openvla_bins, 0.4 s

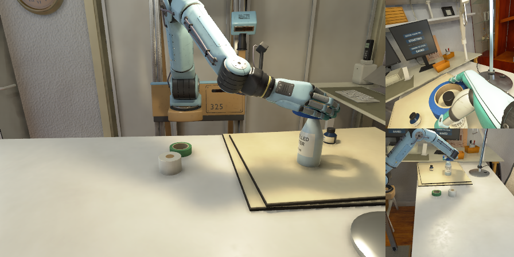R 328 -65 754, 71 38 60, 62 8 -78, 96, tips 14 -13 123, 20 98 127, 4 111 124, -13 108 121, -28 102 104. Camera 401, -3 -94 -34

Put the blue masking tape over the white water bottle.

129 171 144 128 128 128 232 128 128 128 128 128 128 128 128 128 128 128 128 128 128 128
